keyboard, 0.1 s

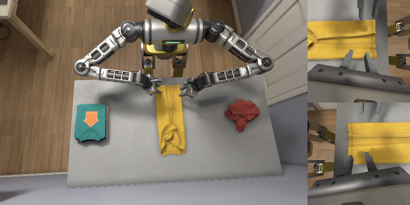R 70 1030 365, 55 83 4, 23 -11 -97, 35. L 208 1009 340, -48 88 -2, 17 11 98, 34. Base. Camera 1902, 4 96 26, 100 -4 0

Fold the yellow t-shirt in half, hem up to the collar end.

R> d1 f3 w2 i1 e2 L> a2 f7 w9 i1 q3 j2
